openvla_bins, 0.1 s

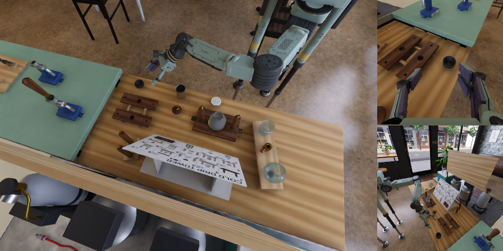R -186 -254 912, -71 42 56, -23 -90 38, 80. Base. Camera 843, -3 -39 -92

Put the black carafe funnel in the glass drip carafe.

114 127 137 128 130 137 171 128 128 128
